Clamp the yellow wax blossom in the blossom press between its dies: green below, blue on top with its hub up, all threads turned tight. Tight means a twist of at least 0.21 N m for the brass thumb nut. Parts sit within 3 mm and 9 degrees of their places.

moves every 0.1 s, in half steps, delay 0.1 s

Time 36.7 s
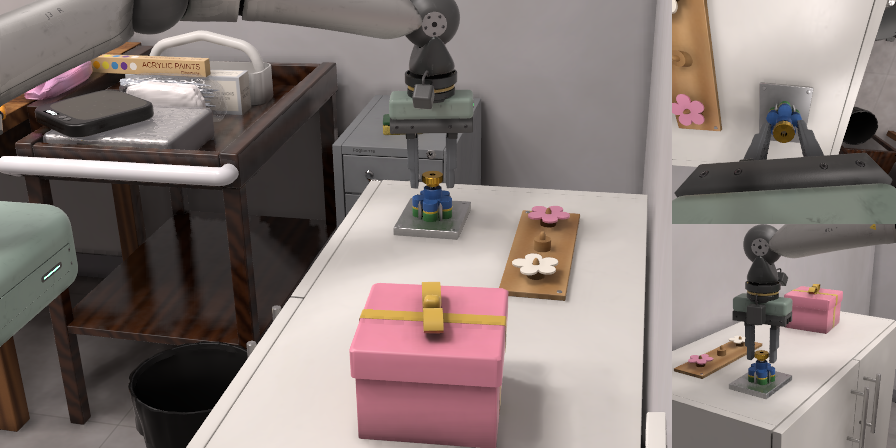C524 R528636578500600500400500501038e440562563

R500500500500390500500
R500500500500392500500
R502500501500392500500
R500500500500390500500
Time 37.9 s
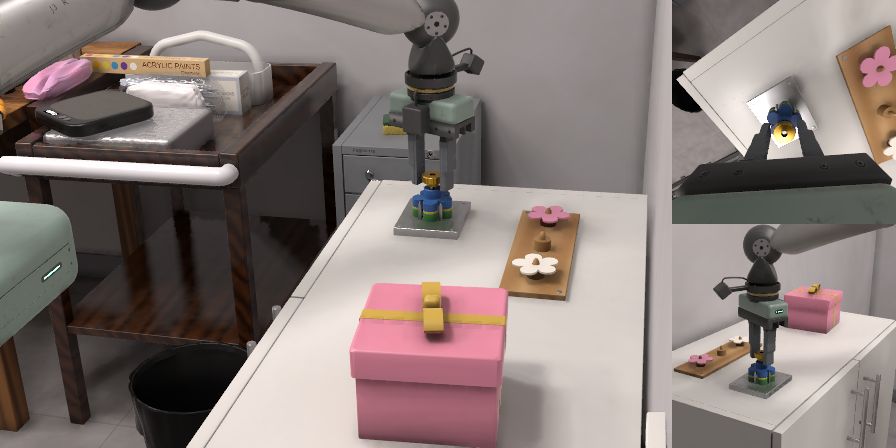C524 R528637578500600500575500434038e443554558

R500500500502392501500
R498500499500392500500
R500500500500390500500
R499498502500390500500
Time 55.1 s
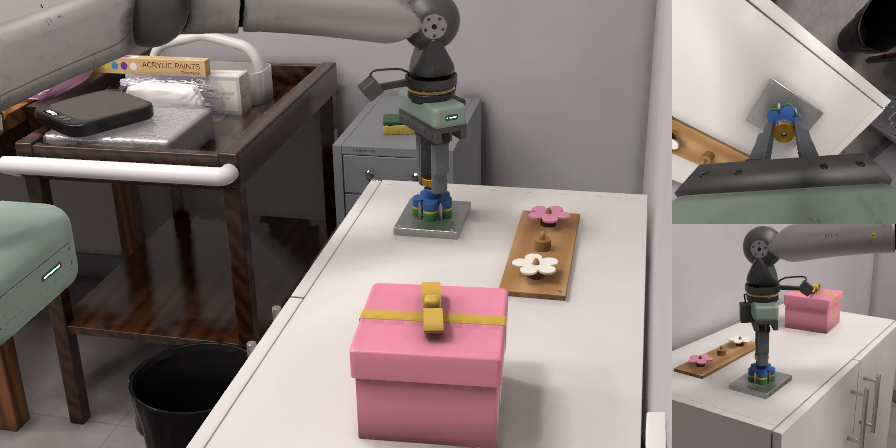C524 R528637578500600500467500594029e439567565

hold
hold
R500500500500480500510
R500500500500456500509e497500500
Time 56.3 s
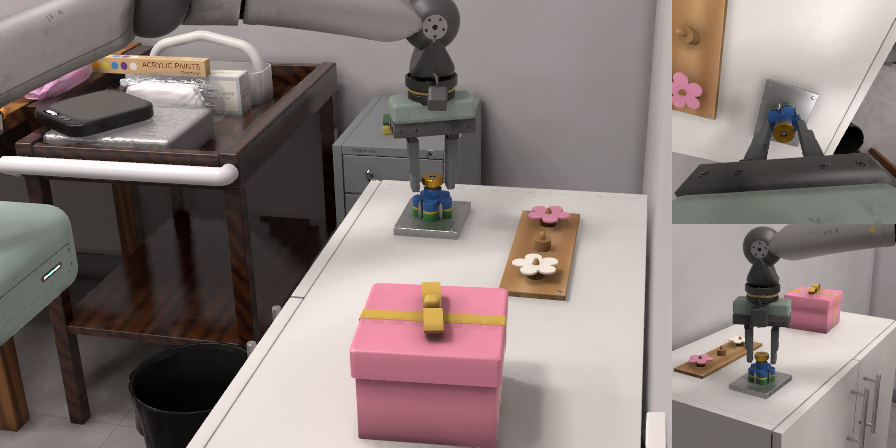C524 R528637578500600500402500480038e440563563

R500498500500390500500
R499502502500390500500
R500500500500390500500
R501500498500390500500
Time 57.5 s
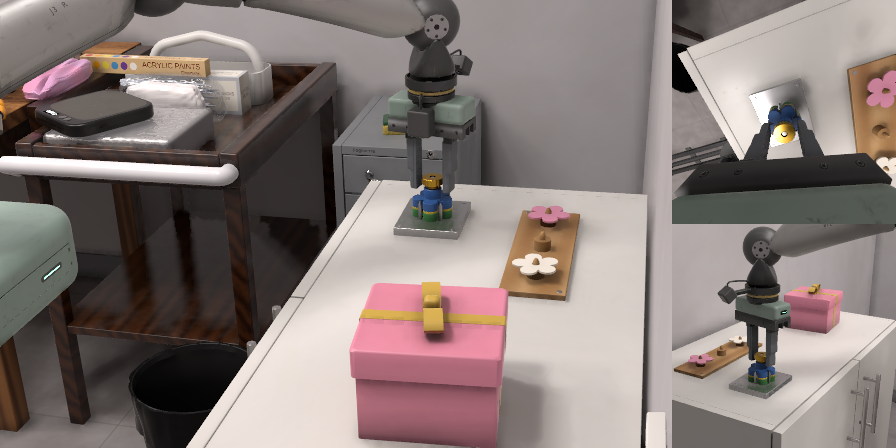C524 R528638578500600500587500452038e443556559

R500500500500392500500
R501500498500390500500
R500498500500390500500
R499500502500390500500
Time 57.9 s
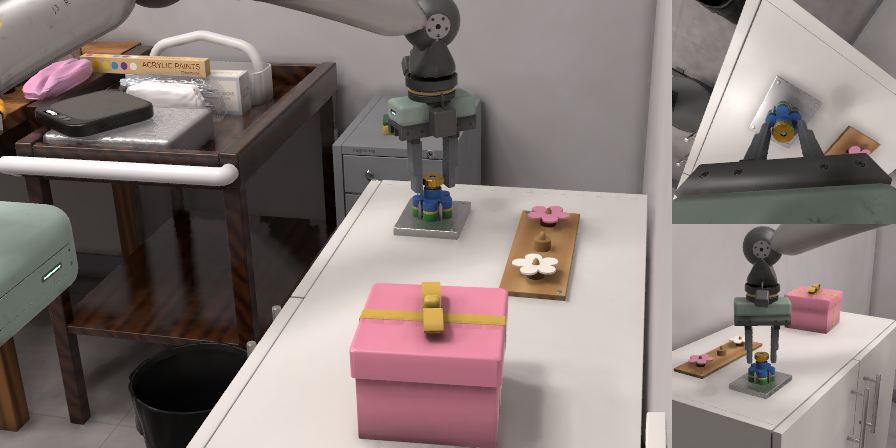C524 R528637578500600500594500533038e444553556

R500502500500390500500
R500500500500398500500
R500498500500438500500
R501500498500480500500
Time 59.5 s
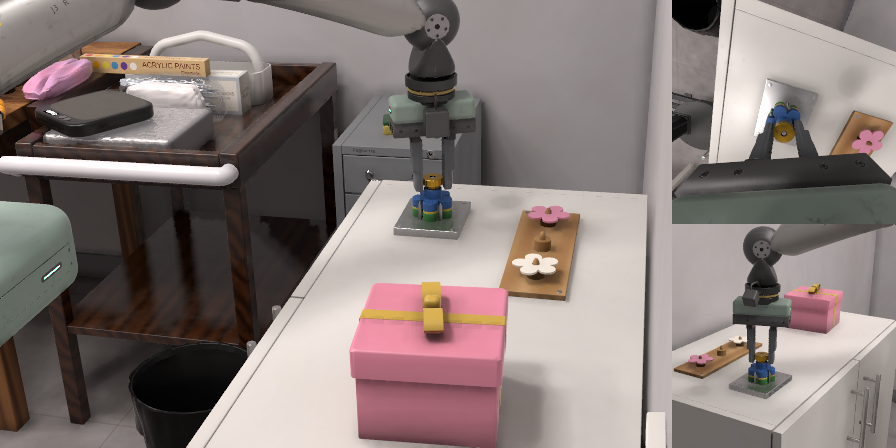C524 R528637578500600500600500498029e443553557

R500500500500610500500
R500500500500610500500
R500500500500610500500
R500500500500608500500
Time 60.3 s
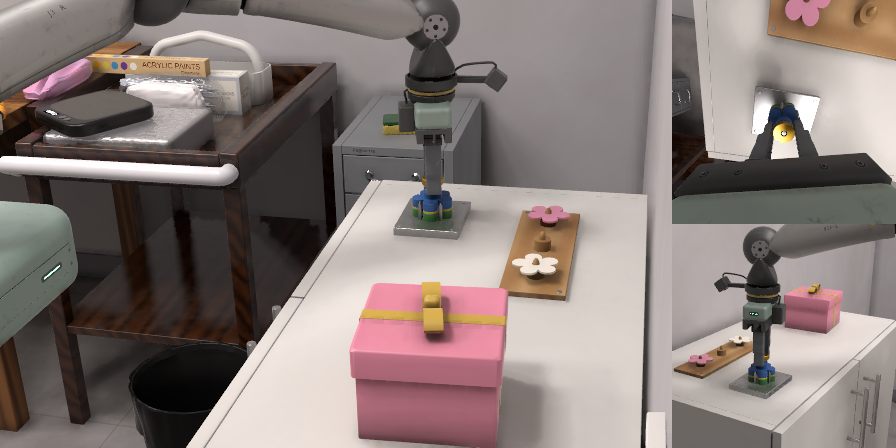C524 R528637578500600500486500401029e441559561

R500500500500610500500
R500500500500610500500
R500500500500610500500
R500500500500610500500
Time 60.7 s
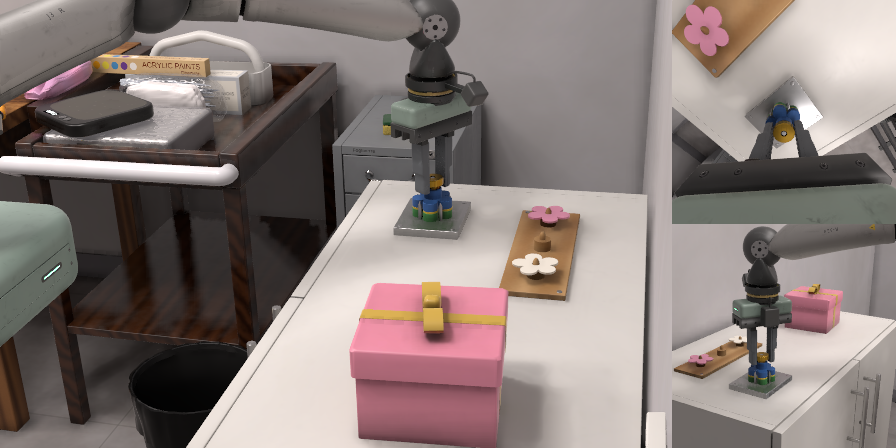C524 R528637578500600500417500444029e440562563

R500500500500612500500
R500500500500612500500
R500500500500612500500
R500502500500612500500
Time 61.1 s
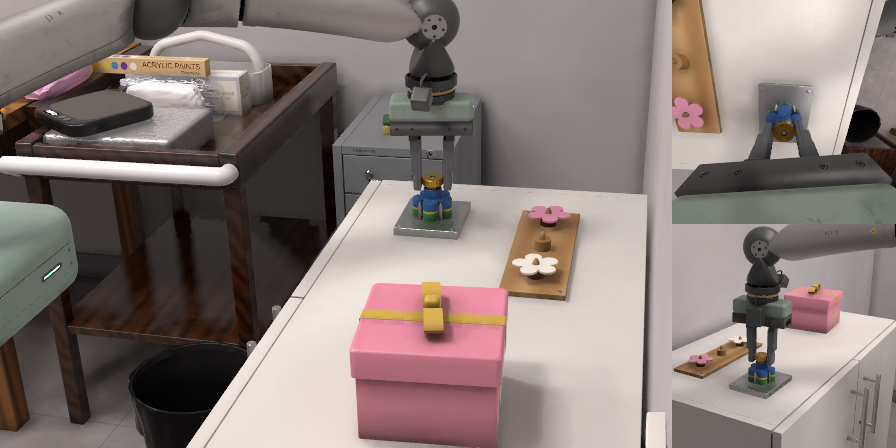C524 R528637578500600500403500525030e440564564

R500502500500608500500
R498500499500596500500e499518507
R500500500500580500500
R500502500500560500500
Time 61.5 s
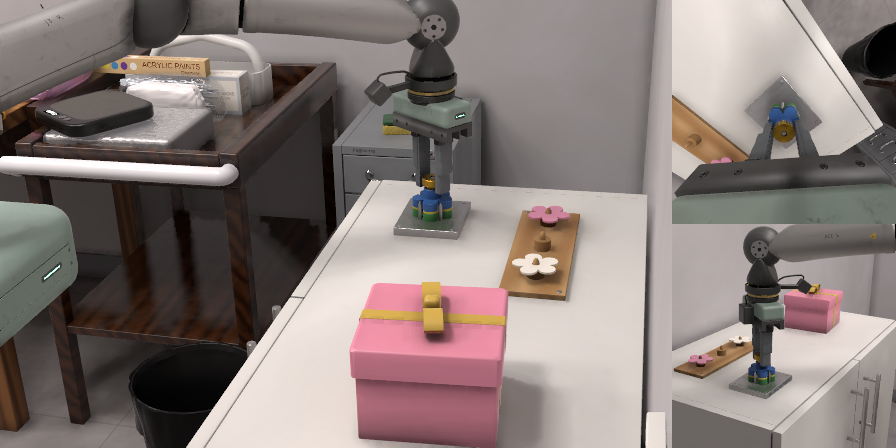C524 R528637578500600500446500584030e439567565

R500502500500542500500
R500500500500526500500
hold
hold
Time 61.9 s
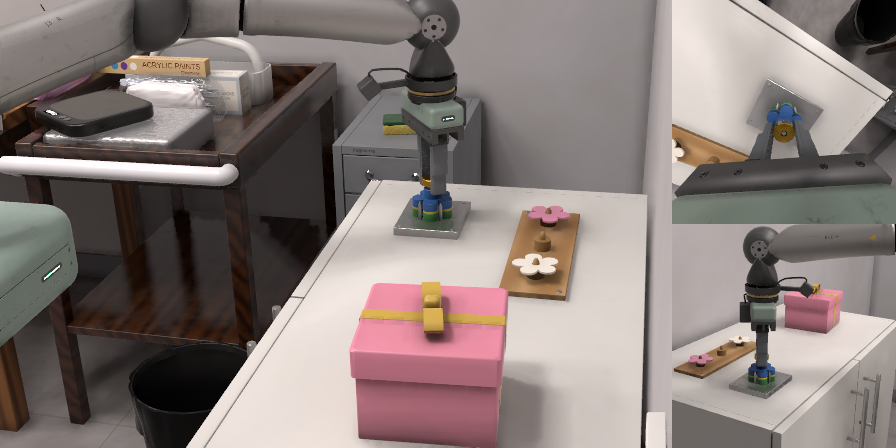C524 R528637578500600500470500595029e439568565

R500500500500500500510
R500500500500500500509
hold
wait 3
R500486500500500500540
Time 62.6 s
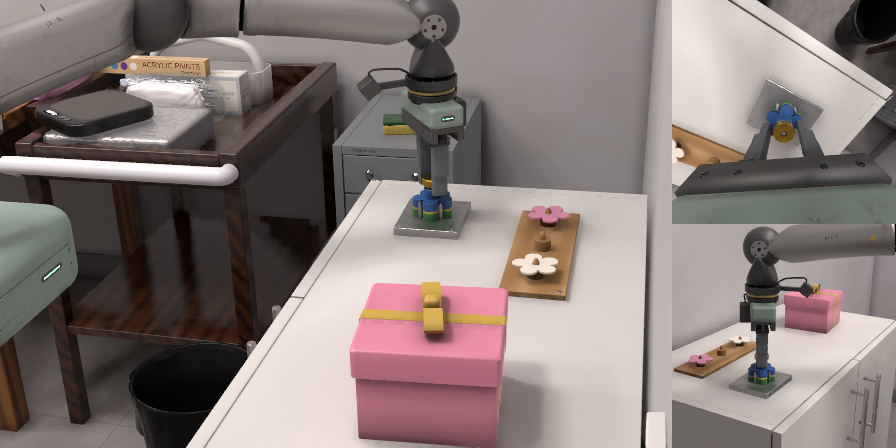C524 R528637578500600500470500596038e439568565

R498468499500500500540
R494444498500500500534
R487430494
R472428484
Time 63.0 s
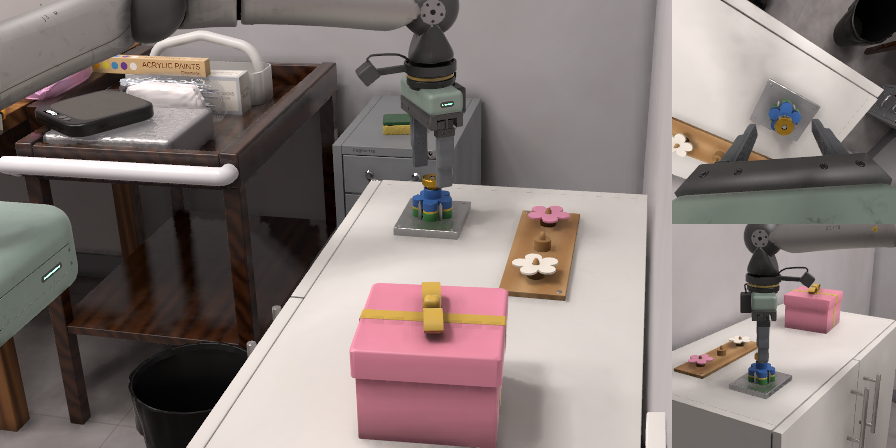C524 R528633578500600500471500596078e438564565

R458440475
R461460478
R472478484
R486492491
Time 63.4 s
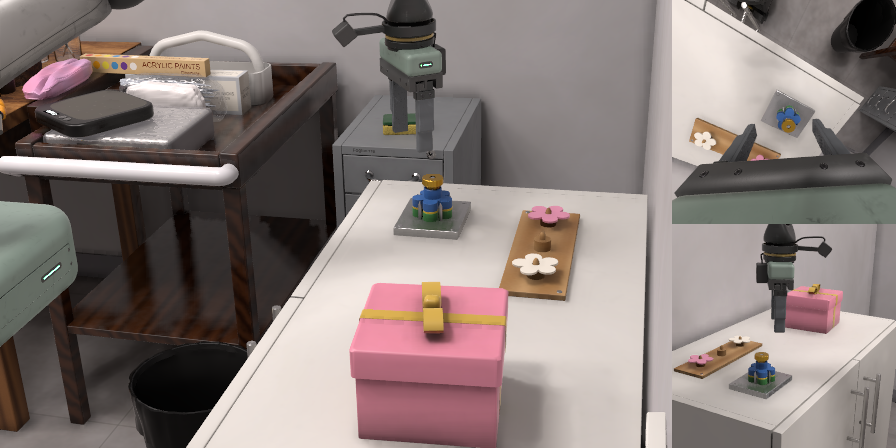C524 R520617574500600500471500596080e430554568

R495498496
hold
hold
hold
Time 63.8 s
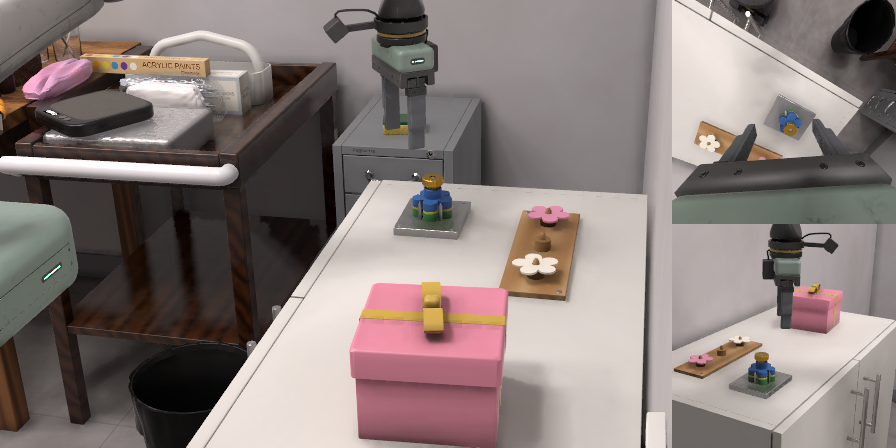C524 R518616572500600500471500596080e428553569

hold
hold
hold
hold
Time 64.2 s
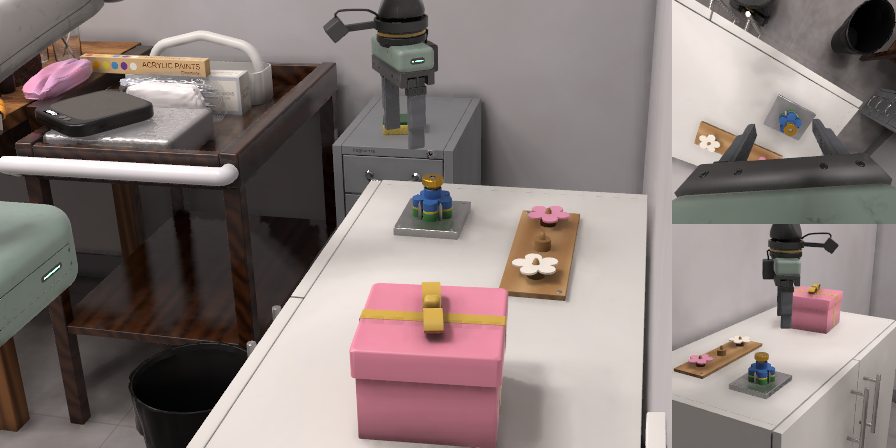C524 R518616572500600500471500596080e428553569

hold
hold
hold
hold
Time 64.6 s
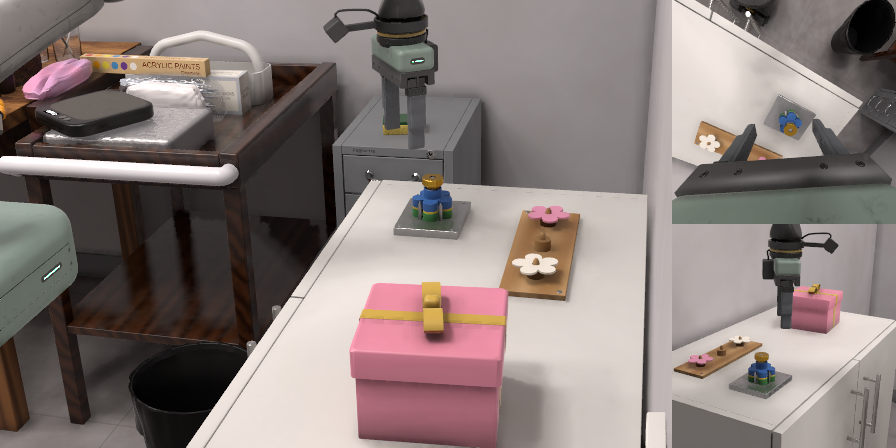C524 R518616572500600500471500596080e428553569

done
